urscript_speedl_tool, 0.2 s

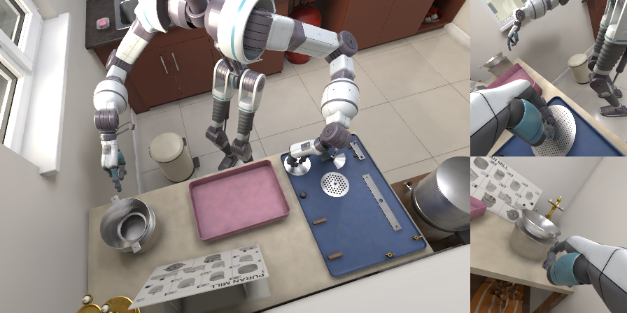R -604 1010 523, -1 97 -26, -5 -26 -97, 0, tips 45 96 117, 40 136 150, 8 50 80. L 191 1081 594, 0 100 0, 100 0 1, 0, tips 21 -46 153, 30 -66 154, 6 -67 154. Base. Camera 1113, -8 86 50, 100 9 0

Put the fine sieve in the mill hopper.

speedl(in_tool([0.000, 0.000, 0.000, 0.00, 0.00, 0.00]), a=5) # right
rq_move(255) # right
set_thumb([0.000, 0.000, 0.000]) # right
set_index([0.000, 0.000, 0.000]) # right
set_middle([0.000, 0.000, 0.000]) # right
speedl(in_tool([-0.005, 0.000, -0.045, 0.00, 0.00, 0.00]), a=5) # left
rq_move(255) # left
set_thumb([0.000, 0.000, 0.000]) # left
set_index([0.000, 0.000, 0.000]) # left
set_middle([0.000, 0.000, 0.000]) # left
set_base([0.000, 0.000, 0.00])
